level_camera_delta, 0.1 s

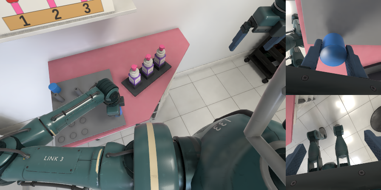R 362 347 351, 0 100 0, 100 0 4, 110. L -117 637 228, 0 100 0, -13 0 99, 42. Base. Camera 705, 1 90 44, 100 -1 0

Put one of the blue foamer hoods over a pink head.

R500500500 L533477538500500500490 B500500500
